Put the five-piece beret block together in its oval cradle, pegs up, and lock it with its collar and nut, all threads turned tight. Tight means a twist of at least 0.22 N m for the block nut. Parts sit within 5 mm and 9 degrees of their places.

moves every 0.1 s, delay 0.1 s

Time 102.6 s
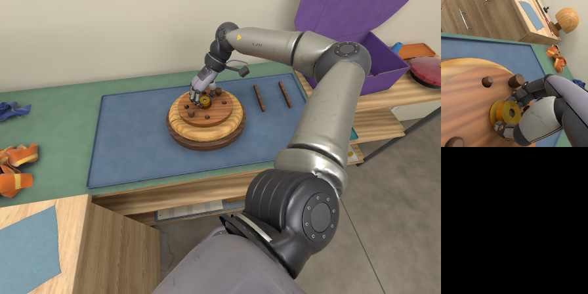C561 R483622358501600500407501463026t513519604i518558605m503558605r490552602e559566320 E455561

R498499499501553502500t502512498i499491499m500495499
R498499499501526502500t501505499i500496499m500498499
R499499499501494501500t500499500i500501500m500501500
R500500499501464499500t500499500i500502500m500502500r500502500
R501500499501445499500t500497500i500503500m500503500r500504500
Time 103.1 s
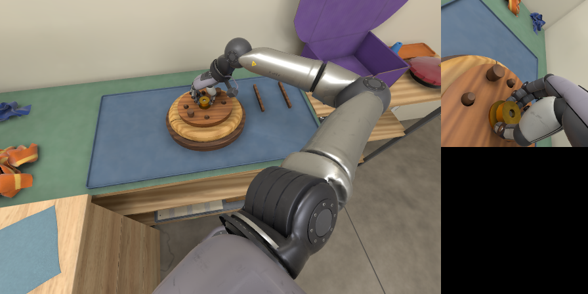C561 R482622358500600500401500512028t512518604i518559605m503559605r490552602e565573315 E455561

R501499500501435500500t500496500i500504500m500504500r500505500e455464528
R500498500500430501500t500494500i500506500m501507500r500511500
R498498500499428501500i500506500m501508500r500511500
R497498500499427501500i500503500m500504500r500510500
R497499500500427500500
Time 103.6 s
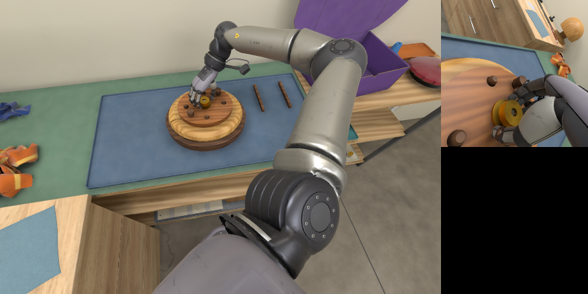C561 R483622358501600501428501430042t512512604i518567605m504567605r490563603e547560325 E455561

R498499499500427500500m500499500
R499499499500427499500
R500499500500427499500
R500499501500427499500
R500499501501427499500
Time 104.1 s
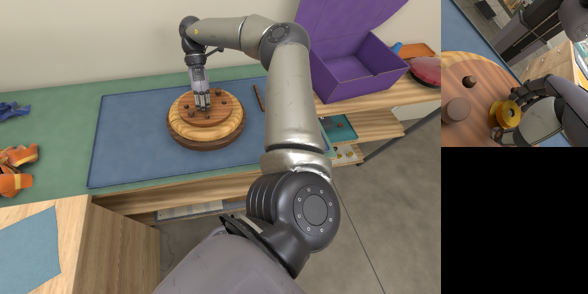C561 R483622358500600500526500403044t512511604i518567605m504568605r490568602e523557330 E455561

R499499500501427499500
R499498500501427500500e497479495
R498498499500428499500
R499498499500428499500
R499499499500428499500
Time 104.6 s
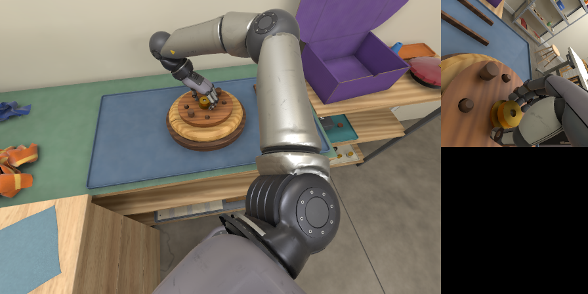C561 R483622359499600501597501475044t512511604i518567605m504568605r490568602e519551329 E455561

R499499499500428500500
R499499498500428500500
R498499497500427500500
R499499497500427499500
R499499497500427499500e570527485
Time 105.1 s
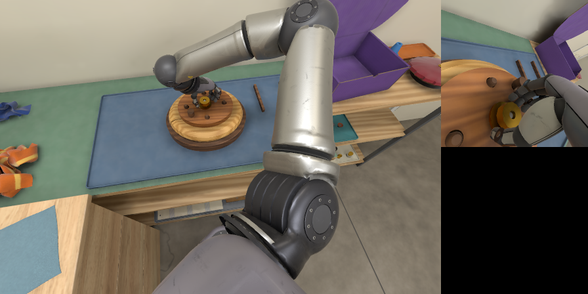C561 R482622359499600500562501579044t512511604i518567605m504568605r490568602e538547325 E455561

R499499497501429500500
R499499497501432500500
R498499497501437500500t500505500i500495500m500495500r500495500
R498500497501444500500e540572475
R498500498501458500500t500505500i500495500m500495500r500495500
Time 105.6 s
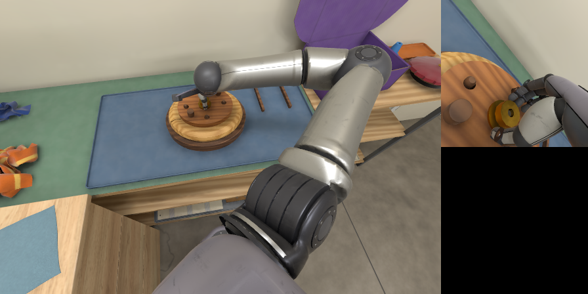C561 R482621358500600499476501597042t512512604i518566606m504567605r490567603e561564318 E455561

R500500500501476500500t500504500i500494500m500495500r500495500
Rt500504500i500494500m500495500r500494500
Ri500494500m500495500r500494500
Rt500498500i500494500m500494500r500494500
Rt500505499i500497499m500499499r500495500
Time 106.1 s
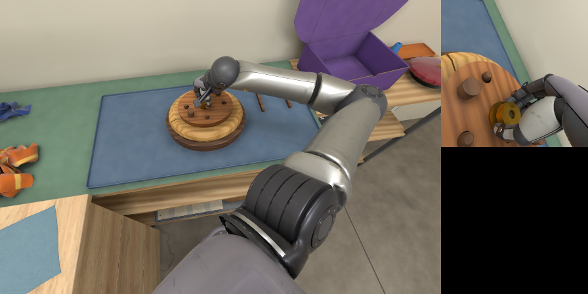C561 R482622358499600500442499582029t513517604i518558606m504559606r490558603e567578313 E455561

Rt501512498i500494498m500498499
Rt501518496i500492497m500497498
R500500499t501516497
R500500499t500513497i499491498m500495498r500498500
R500500499t499510498i499492498m500495499
hold
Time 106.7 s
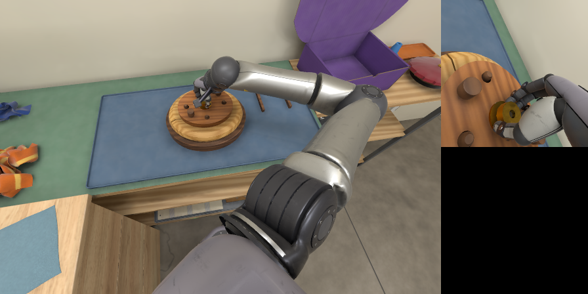C561 R482622358499600500443499582026t514519604i518557605m503559605r490552603e567578313 E455561

hold
R500500499500514500500t499513497i499491498
R500501499500530500500t499514496i499490497
R500501500500548499500t500515496m501494498
R501500501500559499500i500489497
R501500501500567500500t502514497
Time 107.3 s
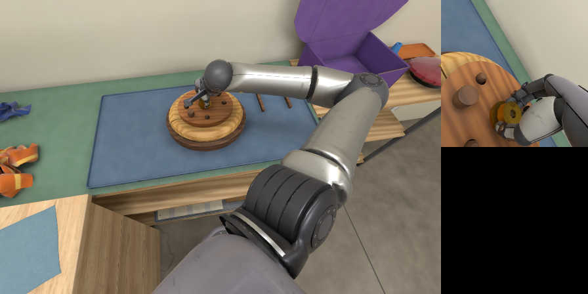C561 R482622358500600500474500597025t512520604i518557605m504559606r490551603e559563319 E455561

R501500501501571500500
R501500500501573500500
R501500500501574500500
R501500499501574500500
R501500499500573500500
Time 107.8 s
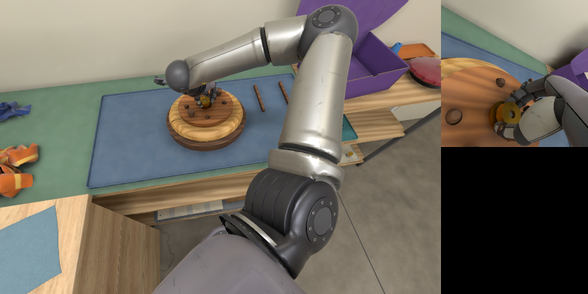C561 R483622359499600500561501579025t513519604i519556605m504558605r490551603e537548326 E455561

R501500498500572500500e461509507
R500500498500572500500
R500500497500572500500
R500500497500572500500
R500500497500572500500
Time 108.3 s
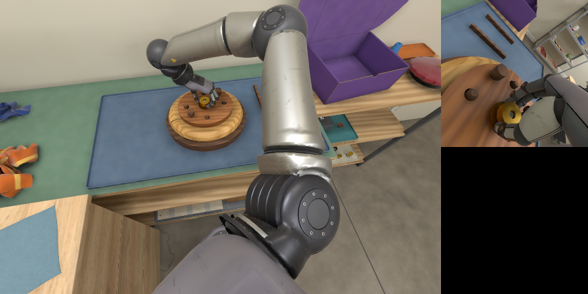C561 R483622359500600501599500485025t512519604i519556605m504558605r490551603e520550329 E455561

R500500497500572501500
R500500497500573501500t503516496i498492498
R499500497500573501500
R499500498500573501500
R499500498500573501500
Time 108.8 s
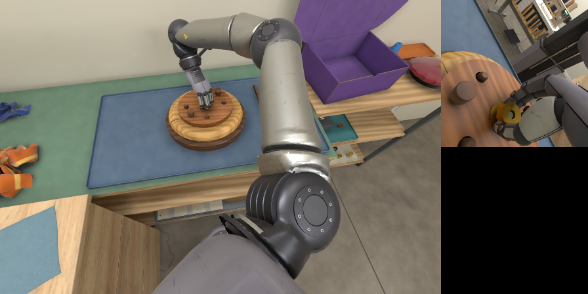C561 R483622358500600501537501407025t513519604i518556605m504558605r490551603e522556330 E455561

R499500498500573501500
R499500498500573501500
R499500499500573501500
R499500499500573501500
R498501499500572501500
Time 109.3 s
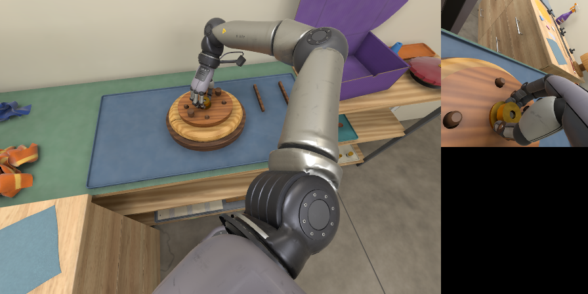C561 R483622358501600501437501422025t514520604i518556605m504558605r490551603e544558327 E455561

R498501499500570501500t501514496i499490497
R497500500501563502500
R497500500501553502500t501511498i499491498
R498500501501525502500t501505499i500496499m500497499
R500500501501495501500t501500500i500501500m500501500
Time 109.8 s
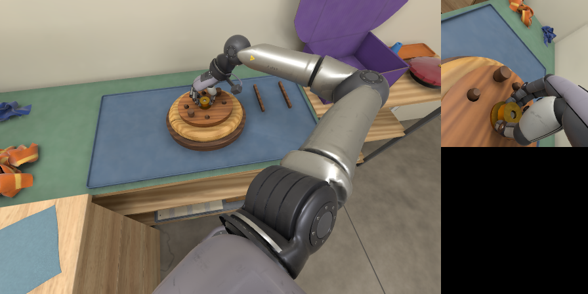C561 R482622358500600500401500512025t513520604i518557605m504559605r490551603e566575314 E455561

R501501501501465499500t501499500i500502500m500502500r500502500
R502501501501446499500t500497500i500503500m500503500r500504500e467461525
R501500501500435499500t499496500i500503500m500504500r500505500
R499499500500430500500t499492500i500508500m500507500r500510500
R498499499499428501500t499494500i500508499m500507500r500511500
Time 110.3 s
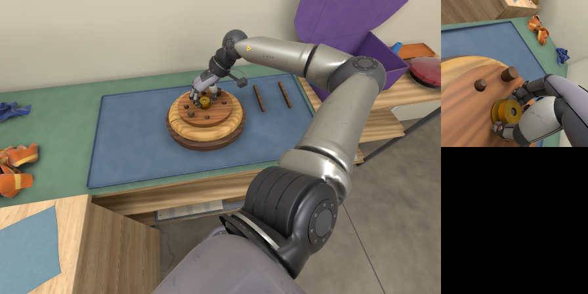C561 R483623358501600501406501466033t514517604i518562606m503563605r490555603e558564320 E455561

R498499499499428501500r500511500
R498499499499428500500i500501500m500501500
R498499499500428500500i500498500m500498500
R499499500500428500500
R499499500500428500500
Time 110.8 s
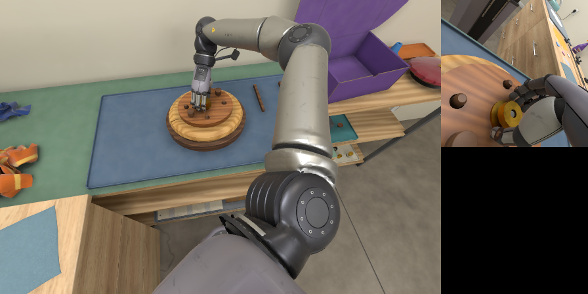C561 R483623358500600501482500402045t513511604i518569605m503569605r490568603e531557329 E455561

R499498501500428499500
R499498500501428499500
R499498500501428499500
R499499500501428499500
R499499500500428499500
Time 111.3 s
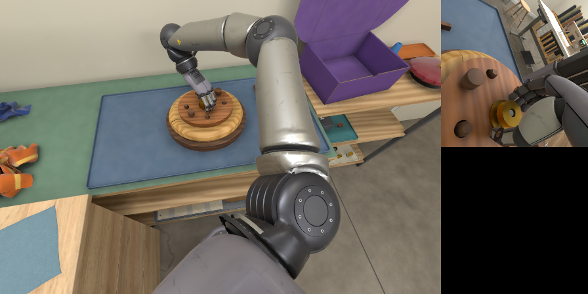C561 R483623359499600500576501435044t513511604i518568605m503568605r490568603e518554330 E455561

R499499499500428499500
R498499499500429500500
R498499498500429500500
R499499498500429500500
R499499498500429499500
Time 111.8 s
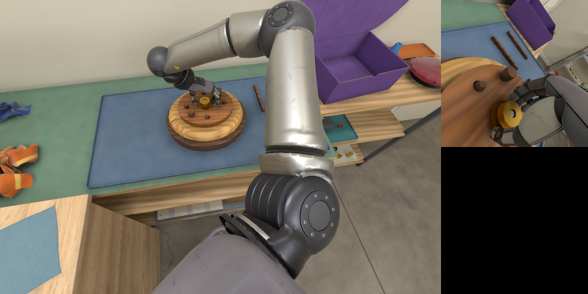C561 R483623359499600500595500533044t513511604i518568605m503568605r490568603e524548328 E455561

R499499497501429499500e558511490
R499499497501428500500
R499499497500429500500
R499499497500430500500t500501500i500499500m500499500r500499500
R498499497501436500500t500505500i500495500m500495500r500495500
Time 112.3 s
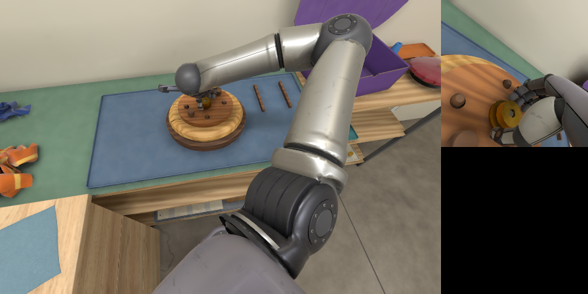C561 R482622359500600499520501598044t513511604i518568605m503568605r490568603e549553323 E455561

R498500497501444500500m500495500e545571475
R498500498502460500500t500505500i500495500m500495500r500495500
R500500500t500504500i500496500m500495500r500494500
Rt500504500i500496500m500495500r500494500
R500499500500498500500t500503500i500496500m500495500r500494500
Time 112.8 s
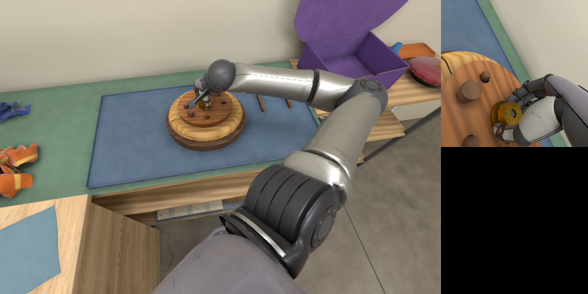C561 R482622358499600501450499586032t513517604i518561605m504561605r490562603e566576314 E455561

Rt500504500i500501500m500500499r500494500
Ri500499500m500498499r500497500
Rt500509498i499495499m500496499
Rt501514496i499491498m500494498
Rm500494498
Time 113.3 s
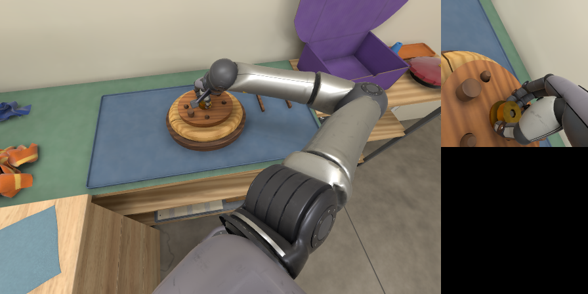C561 R482622358499600500448499585027t513520604i517559605m503560605r490555603e566577314 E455561

Rt501514496i500491498m500493498r500499500
R499499500
hold
hold
R499499500500502499500
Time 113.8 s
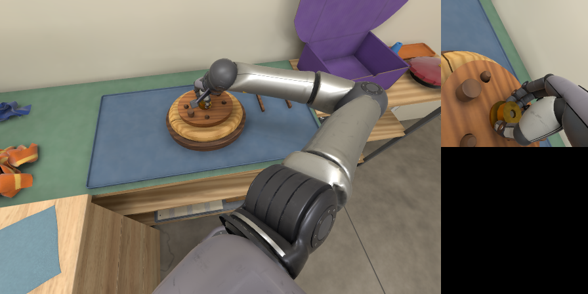C561 R482622358499600500448499586026t513520604i518558605m503559605r490554603e566576314 E455561

R499499500500515499500
R500499501500530500500
R500499501500549500500
R500499501500563500500e446434527
R499499501500572500500
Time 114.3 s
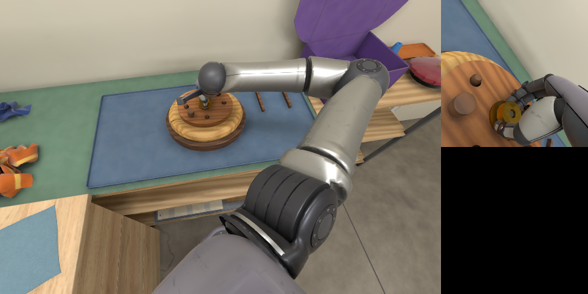C561 R482622358500600500482500598026t514520604i518558605m503559605r490554603e561567318 E455561

R499499501501575500500
R500499501501575500500t499515496
R500499500501575500500
R500499500501575500500
R501499499500576500500
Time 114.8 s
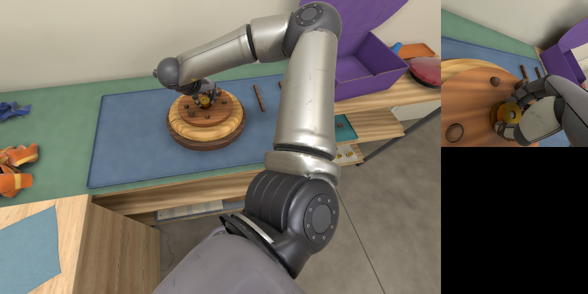C561 R482622359500600500578500562026t512519604i518557605m503559605r490554603e533548327 E455561

R501499498500576501500
R501499498500575501500
R500499498500575500500
R500499497500575500500
R500499497500575500500
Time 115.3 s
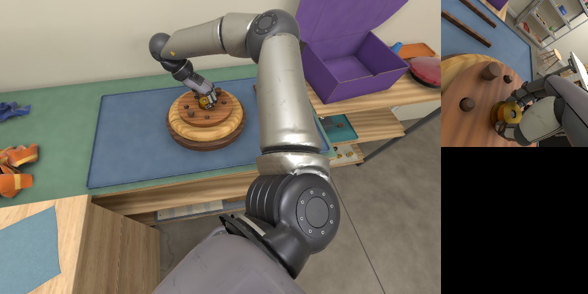C561 R483622359500600500591500459026t512520604i518558605m503559605r490554603e518552329 E455561

R500499497500573501500
R499499497500565501500
R499499498500553500500
R498499498500534500500
R498499499500517500500
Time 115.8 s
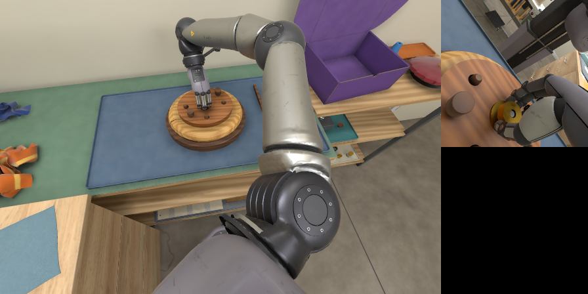C561 R483622358500600500516500401026t513520604i518558605m503559605r490554603e523557330 E455561

hold
hold
hold
R498499499501502500500t502523493i499487497m501491498
R498499499501506500500t503530489i499483495m501489497
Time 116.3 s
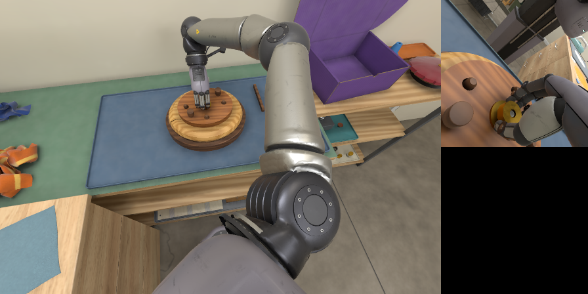C561 R483622358500600500510500401025t513520604i518558605m503559605r490554603e524557330 E455561

R498499499501512500500t502530488m501488496
R498499498500517500500t501531488i498481494m500487496r500498500
R498499498500520501500
R497499498501521501500t501530487
R497499499501522501500
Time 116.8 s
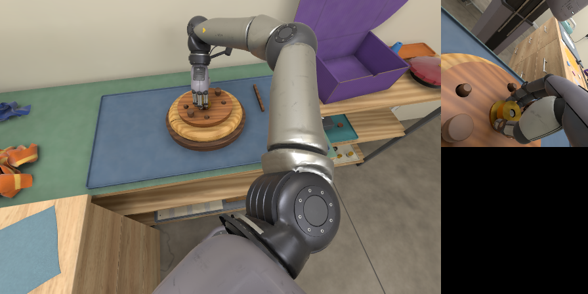C561 R483622358500600500489500401024t514521604i518558605m503559606r490552603e528557330 E455561

R497499499501522500500
R497499499500522500500
R497499499500522500500
R497499499501522500500e521505496
R497499499501522500500
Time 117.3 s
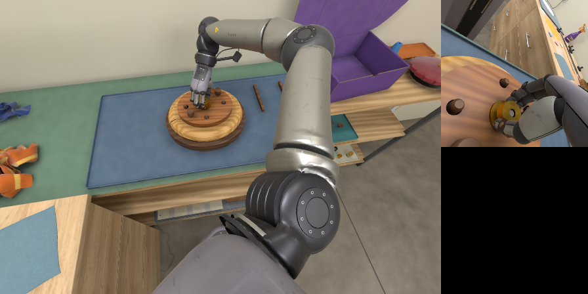C561 R483622358500600499458500409024t515522604i518558605m503559606r490552603e535558329 E455561

R497499500501522501500
R497499500501522501500
R497499500501522501500t500531487
R497499500501522500500
R496499501501523500500
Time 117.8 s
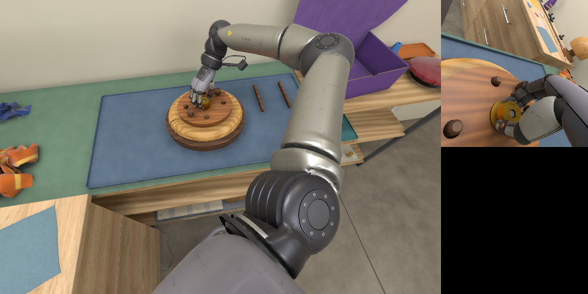C561 R483623358500600499429500430024t512521604i518557605m503559606r490552603e546560326 E455561

R496499501501522500500
R496499501501518500500
R496499502501513501500
R496499503501510501500t507532487i498483494m500486495r500497499
R496499503502508500500
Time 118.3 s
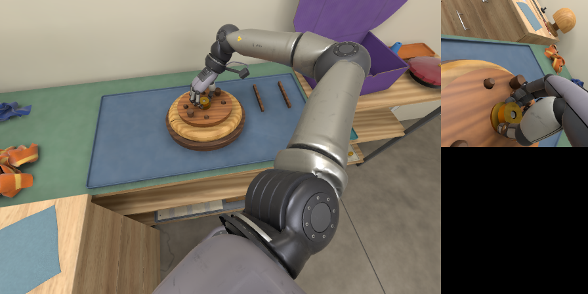C561 R483623358500600499415499447024t508521604i519556605m504560606r490552603e551562324 E455561

R496499503502508500500t509532487i498484494
R496499502502508500500t510532487i498483494r500500499
R497499501501508500500
R498499500501508500500m501489496r500500499
R498499500501507500500r500497499
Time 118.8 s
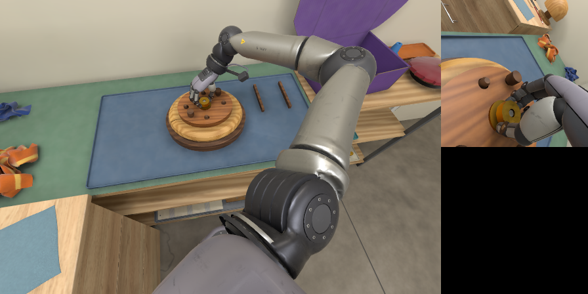C561 R482623358500600499409499458024t510521604i518557605m503557606r490551601e554563322 E455561

R498499500501507500500
R498499500501507500500
R498499500501508500500t511532486
R498499501501513500500r500501501
R498499501501517500500
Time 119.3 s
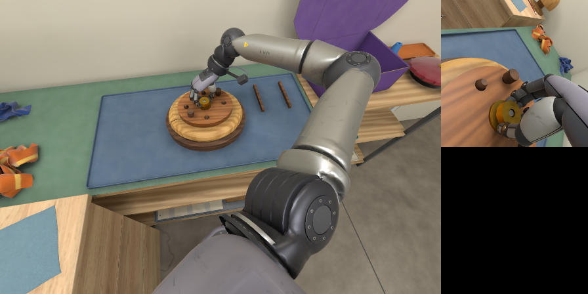C561 R482623358500600499405499468024t508521604i518557605m503558606r490548600e557565321 E455561

R498499500502516500500
R498499500502513500500t513532486i498482493r500502500
R498499500502510500500
R498499499501508500500
R498499499501507500500t511532486r500497499
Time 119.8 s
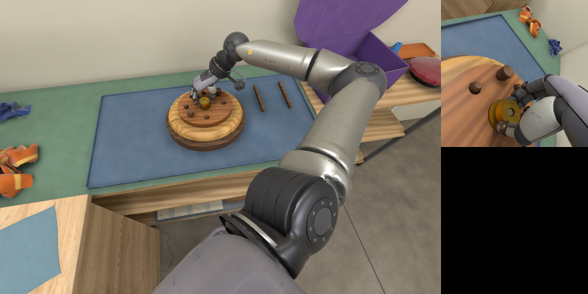C561 R482623358499600500401499488024t510521604i518558605m503557606r490550601e562569318 E455561

R498499499501508500500
R498499499501513500500
R498499499501517500500t512532486r500501501
R498499499501516500500
R498499500501513500500
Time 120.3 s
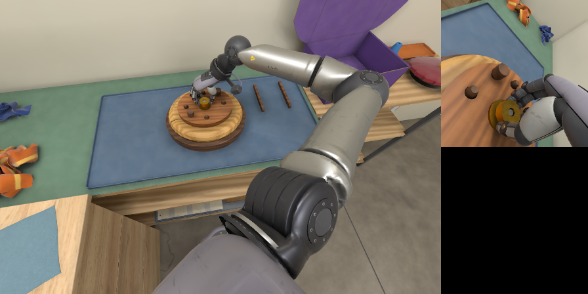C561 R482623358499600500400499503024t510521604i518558605m503557606r490548601e564571316 E455561

R498499500501510500500t513533486r500503501
R498499500501508500500
R499500499500497500500
Rt514533486r500499499
hold
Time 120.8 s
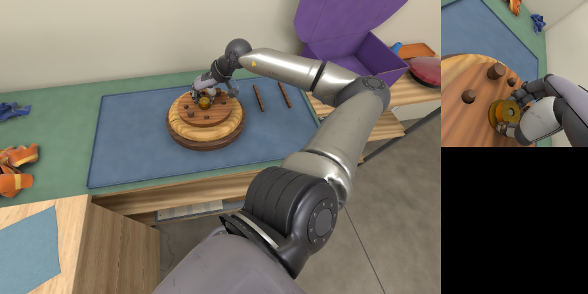C561 R482623358499600500400499510024t510521604i518558605m503557606r490551602e565573315 E455561

hold
Rt514533485i498481493r500498499
R499499499t508518495i499490497m500495498r500499500
Rt499500500i501500500m500499500r500501500
Rt500499500i501501500m500501500r500503501
Rt501498500i500502500m500503500r500504500
Rt501497500i499504500m500504500r500505500
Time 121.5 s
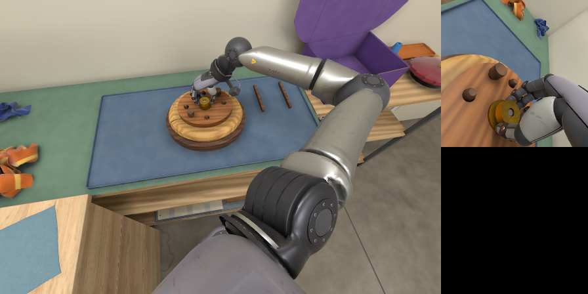C561 R482623358499600500400499508027t509519604i519559605m503558606r490550601e565573315 E455561

Rt502492500i499508500m500507500r500511500
Rt502491500i500508500m500508500r500512501
Rt502495500i500504500r500511501
hold
Rt501501500m500500499r500504500
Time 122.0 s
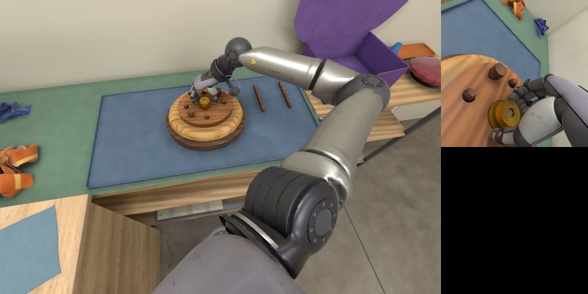C561 R482623358499600500400499509045t512510604i518568605m503567606r489564602e565573315 E455561

R499499498500494499500
R499500497500482499500r500501500
R499500497500467498500
R500500498500452499500
R500499500500443500500
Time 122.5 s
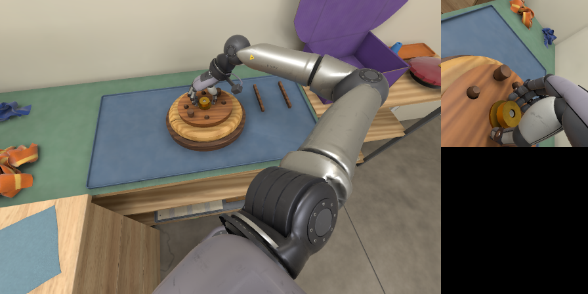C561 R482623358501600500400501492044t513511604i518568605m503567605r489568602e562570317 E455561

R499499500500438501500
R498498500500437501500
R498499500500436500500
R499499500500436500500
R499499500499436500500
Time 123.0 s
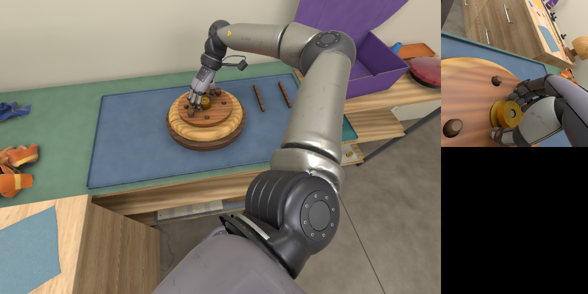C561 R483623358501600501441501419044t513511604i518568605m503567605r489568602e542558327 E455561

R499499499499441500500
R499499499499449500500
R500499499500463500500
R500499499500478499500
hold
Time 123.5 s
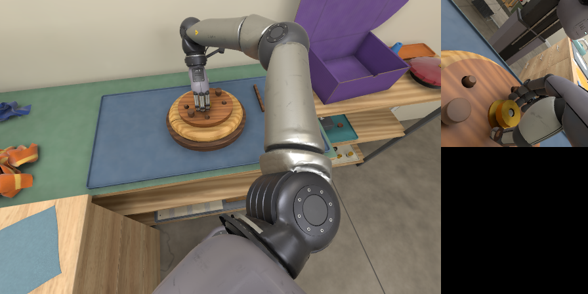C561 R483623358500600500518500402044t513511604i518568605m503567605r489568602e524557330 E455561

hold
hold
hold
R501499499
R501499500500500501500t500504500i500496500m500496500r500496500
Rt500505500i500495500m500495500r500495500
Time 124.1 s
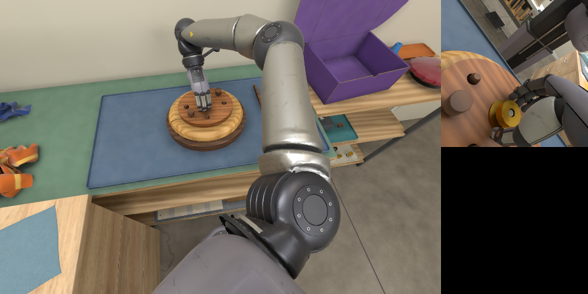C561 R483623358501600500526500403043t513511604i518567605m503567605r489568602e522557330 E455561

Rt500505500i500495500r500495500
Rt500504500i500495500m500496500r500495500
Rt500504500i500495500m500496500r500495500
Rt500504500i500495500m500496500r500495500
Rt500504500i500501500m500501500r500495500
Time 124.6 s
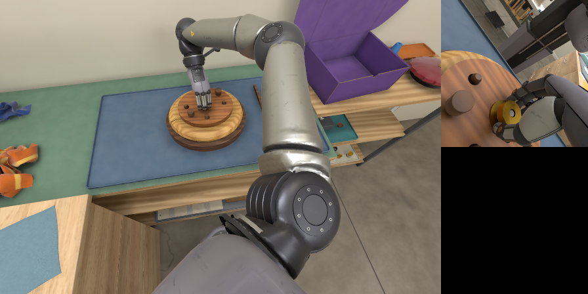C561 R483623359500600500526500403030t513518605i518560605m503561605r489560602e522557331 E455561

R500499499t499500500i500499500m501500500r500495500
Rt501512497i499492498m500496499
Rt502523493i499484496m500491498
Rt503531488i499480494m500489497
hold
Rt504531487i499480493m501489496r500499500
hold
